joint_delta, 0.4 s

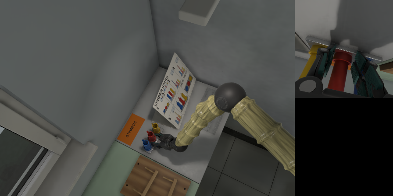R joints 100 24 19 94 5 35 145, 853 -277 36, 70 1 -72, -2 100 0, 47. Torso joints 802. Base. Camera 528 32 1467, 33 -34 -88, -86 -49 -13

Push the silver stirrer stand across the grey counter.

R479468503398525431497500 T502
